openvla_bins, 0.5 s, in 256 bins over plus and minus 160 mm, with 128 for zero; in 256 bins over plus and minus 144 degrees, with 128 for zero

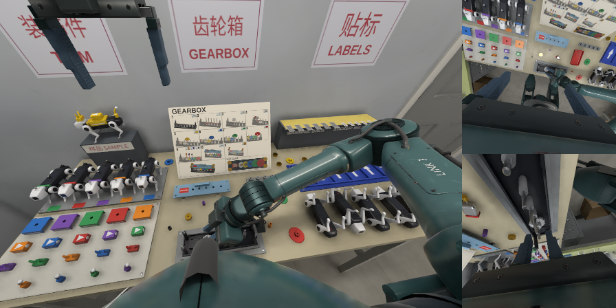R -66 234 444, -58 66 48, 13 66 -74, 27. L -169 -122 248, 0 74 67, 99 -9 10, 110. Base. Head -8 42. Camera 537, 0 -74 -67

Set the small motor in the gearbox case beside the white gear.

147 85 146 127 152 128 73 128 128 128 128 128 128 255 128 128 128 128 128
